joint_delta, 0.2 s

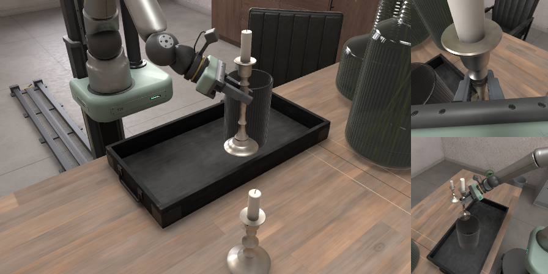R joints 11 20 8 116 92 41 -127, 614 110 242, 59 64 -50, 74 -67 1, 23. Torso joints 449. Camera 1159 -415 648, -66 49 -57, 60 80 -1

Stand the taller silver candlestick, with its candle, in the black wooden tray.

R527466489580542520438477
